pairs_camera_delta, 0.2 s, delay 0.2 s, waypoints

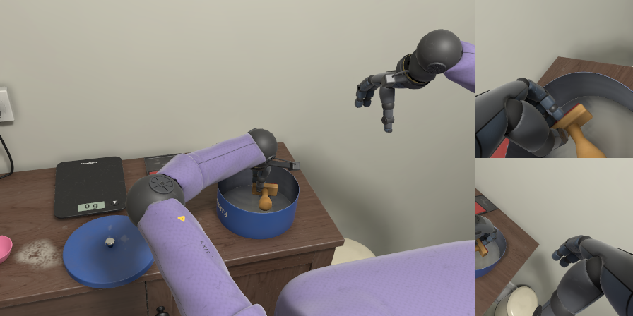R 284 -92 944, -6 81 59, -27 -58 77, 83, tips 17 -11 104, 26 92 107, 7 92 107. L 53 59 1116, -7 80 60, -2 60 -80, 12, tips 17 -25 105, 26 -52 106, 7 -52 106. Camera 784, 6 -80 -59

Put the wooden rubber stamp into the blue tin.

R: position x=+0 y=+0 z=+0 rotation rx=+0.1 ry=+0.0 rz=+0.0 | L: position x=-1 y=+24 z=+18 rotation rx=+0.1 ry=+0.1 rz=+0.0 grip=-12 thumb thumb_x=+2 thumb_y=-19 thumb_z=-6 index index_x=+0 index_y=+12 index_z=-5 middle middle_x=+0 middle_y=+6 middle_z=-2
